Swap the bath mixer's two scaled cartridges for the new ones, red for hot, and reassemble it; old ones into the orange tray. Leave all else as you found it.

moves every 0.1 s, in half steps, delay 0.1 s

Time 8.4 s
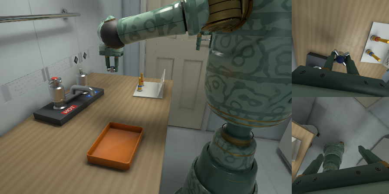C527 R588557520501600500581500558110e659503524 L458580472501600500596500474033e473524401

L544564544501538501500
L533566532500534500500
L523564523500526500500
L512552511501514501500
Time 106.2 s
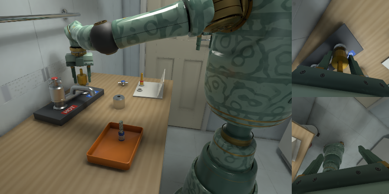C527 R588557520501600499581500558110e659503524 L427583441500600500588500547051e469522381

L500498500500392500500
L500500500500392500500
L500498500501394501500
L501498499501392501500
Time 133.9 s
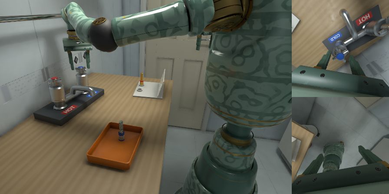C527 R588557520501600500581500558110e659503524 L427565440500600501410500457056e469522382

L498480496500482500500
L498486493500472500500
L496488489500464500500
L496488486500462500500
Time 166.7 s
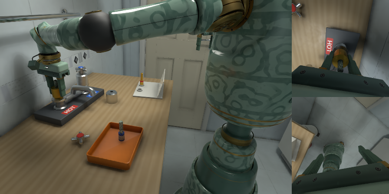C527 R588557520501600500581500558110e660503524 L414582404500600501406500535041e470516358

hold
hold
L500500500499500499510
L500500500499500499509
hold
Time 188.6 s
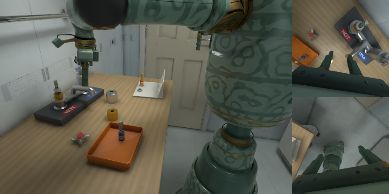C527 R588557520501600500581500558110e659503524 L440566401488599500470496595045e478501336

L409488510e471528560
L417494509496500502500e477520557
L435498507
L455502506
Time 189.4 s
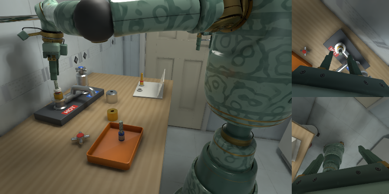C527 R588557520501600500581500558110e660503524 L414564404488599497470500595045e471510353

hold
hold
L501512499
L501526499
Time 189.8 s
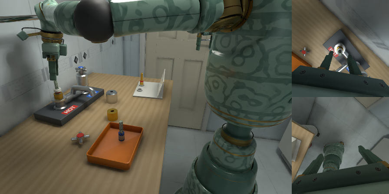C527 R588557520501600500581500558110e660503524 L414565404488599497470500595045e471510353

L501544501
L500554500
L501548499
L501532499
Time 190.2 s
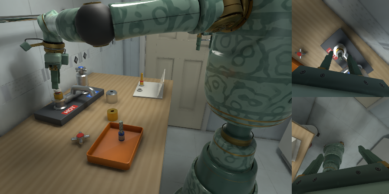C527 R588557520501600500581500558110e660503524 L414574404488599497470500595045e471512354

L500516500
L501508499
hold
L500500500
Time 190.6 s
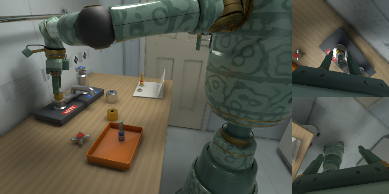C527 R588557520501600500581500558110e660503524 L414577404488599497470500595045e471514354

hold
L500498500500500500475
hold
hold
hold
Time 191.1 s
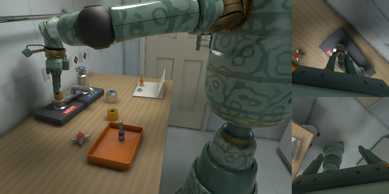C527 R588557520501600500581500558110e660503524 L414577404488599497470500595026e471514354

L500492500
L500480500500500500493
L501458499500500500504
L501434499
L515432489500498500500
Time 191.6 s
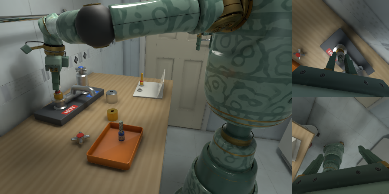C527 R588557520501600500581500558110e659503524 L414573404488599497470500595026e471512354

L535452472500494500500
L552486456500490500500
L560520447501486499500
L562546448501484499500
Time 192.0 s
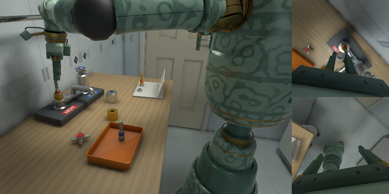C527 R588557520501600499581500558110e659503524 L420563399487599496466499594026e473507345

L558560452500482497500
L554568457500482497500
L549572460500484500500
L543576463500484500500
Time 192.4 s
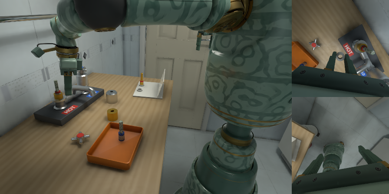C527 R588557520501600499581500558110e660503524 L432575389489599495455500589026e479501335

L536582468500482500500
L528582477500484500500
L518578486500488500500
L508564494
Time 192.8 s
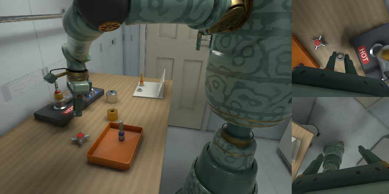C527 R588557520501600500581500558110e660503524 L440592383489599493444500583026e480501333

L504548498
L501530499
L501516499
L500506500
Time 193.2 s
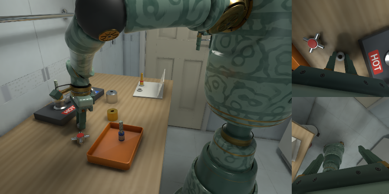C527 R588557520501600500581500558110e660503524 L441604382490599493442500582026e478506336

hold
hold
hold
L500502500500498500519
hold
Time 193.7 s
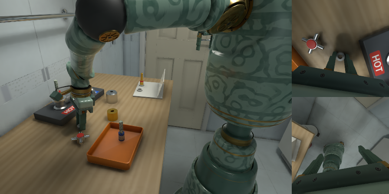C527 R588557520501600500581500558110e659503524 L441604382490599493442500582026e478506336

hold
hold
L499494501
L499482501
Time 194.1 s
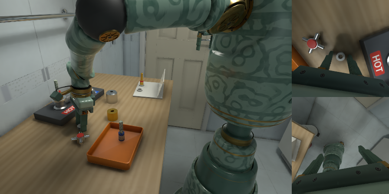C527 R588557520501600500581500558110e659503524 L441604382490599493442500581045e478506336

L499462501500502500491
L499442501500506500500
L495426503500508500500
L491416508500510500500
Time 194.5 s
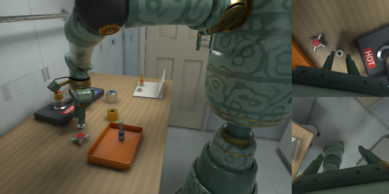C527 R588557520501600500581500558110e659503524 L440595382489599493444499583036e479502334

L481414515500512500500
L475416523501514499500
L464420529500514500500
L455426535500514500500
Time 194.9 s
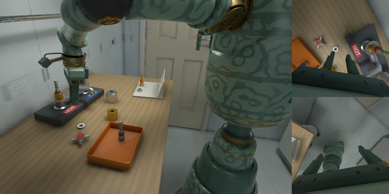C527 R588557520501600500581500558110e659503524 L435574387489599495453499588036e480498332

L446438543500514500500
L439448548499514501500
L437464551499514501500
L439478551499516501500e469530566
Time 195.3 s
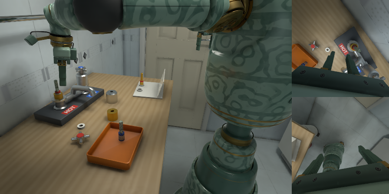C527 R588557520501600500581500558110e659503524 L423563396488599496462499593036e475506342

L449492543499514501500e475524561
L461500532500510503500
L478510518
L488510508
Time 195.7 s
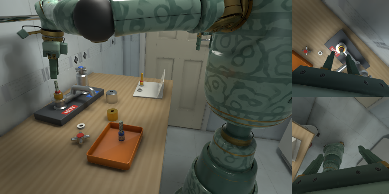C527 R588557520501600500581500558110e660503524 L414563404488599497470499595036e471510352

L495508503
L499504501500502500500
hold
L501498499500500500500
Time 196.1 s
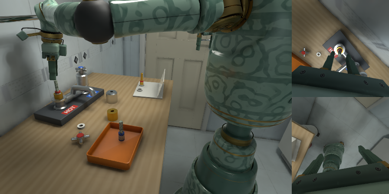C527 R588557520501600500581500558110e660503524 L413564404487599497470499596036e471510353

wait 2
L500512500
L501526499
L501542499
L500550500
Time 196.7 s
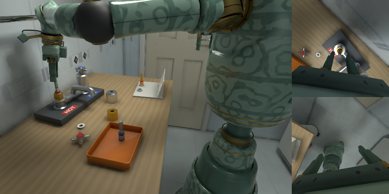C527 R588557520501600500581500558110e660503524 L413566404487599497470499595036e471511353

L501546501
L501530499
L501516499
L501508499
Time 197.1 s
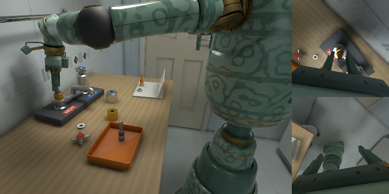C527 R588557520501600499581500558110e659503524 L413576404487599497470499595036e471514354

hold
hold
L500498500500500500464
hold
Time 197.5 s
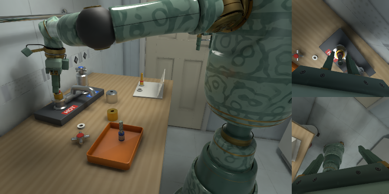C527 R588557520501600500581500558110e660503524 L414577404487599497470499595036e471514354

hold
hold
hold
L500492500
L500484500
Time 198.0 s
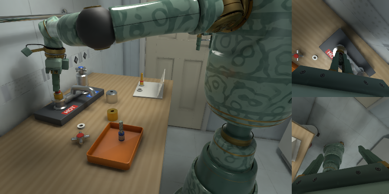C527 R588557520501600500581500558110e659503524 L413577404487599497470499595011e471514354

L500468500
L505456497
L524452481
L544460462
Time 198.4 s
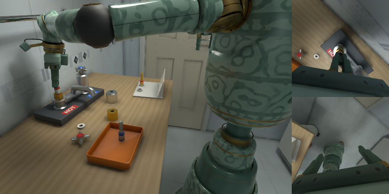C527 R588557520501600499581500558110e659503524 L414571404487599497470499595011e471512353

L563478444
L573500436
L579512431
L581516433
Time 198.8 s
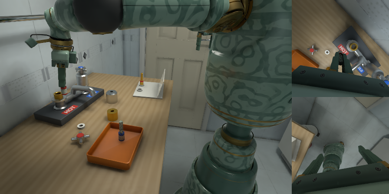C527 R588557520501600499581500558110e659503524 L429568390486599497470499595011e479500334

L578518433
L578522433
L578524433e550450456
L578524433e552460456
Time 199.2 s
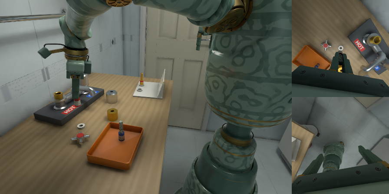C527 R588557520501600499581500558110e659503524 L445573377487599497470499595011e489488323

L578524433e553460461
L577526434e552460466
L574528434
L573528436
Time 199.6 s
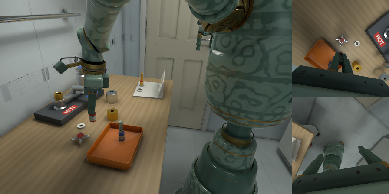C527 R588557520501600500581500558110e660503524 L461579363487599497470499595011e500480316

L569526440
L562524448e540486482
L547520462
L532516472
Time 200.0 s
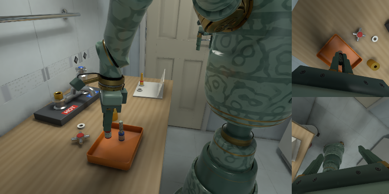C527 R588557520501600499581500558110e659503524 L474584352487599497470499595011e508476312

L517510483
L511508491
hold
hold
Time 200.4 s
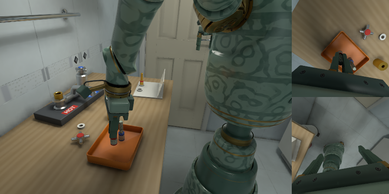C527 R588557520501600500581500558110e660503524 L476586349487599497470499595011e509476312

hold
L501514499
L501530499
L500538500
L499534499
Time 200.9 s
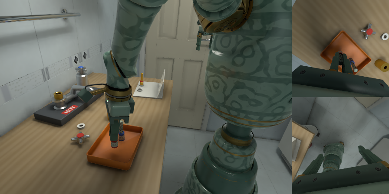C527 R588557520501600500581500558110e660503524 L476590349487599496470500595011e506480312

L500524500
L500514500
hold
hold
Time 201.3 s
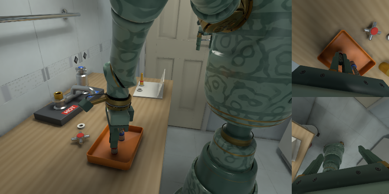C527 R588557520501600500581500558110e660503524 L476595349487599496470500595011e504482313

hold
hold
L501500501
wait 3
L500500500500500500525
hold
hold
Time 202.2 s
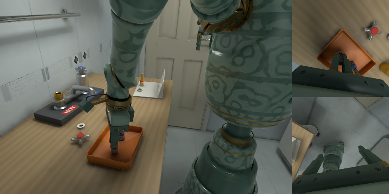C527 R588557520501600500581500558110e659503524 L476595350487599496470500595034e504482313

hold
L500492500
L500480500
L501460499e526476491
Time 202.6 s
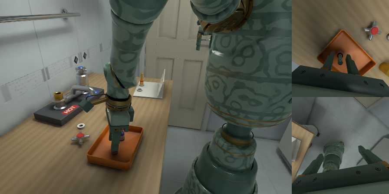C527 R588557520501600500581500558110e659503524 L476595350487599496470500595036e504482313

L501440499
L500428516500502500500
L497426543500506500500
L494438570500512500500
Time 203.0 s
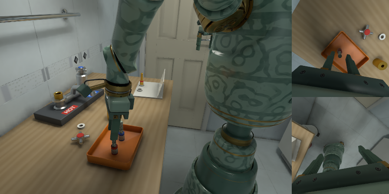C527 R588557520501600500581500558110e659503524 L476583351487599497470499595036e510475312

L494456591500516500500e466508518
L494474604500518500500e443530519
L495484608500520500500
L497490609500520500500
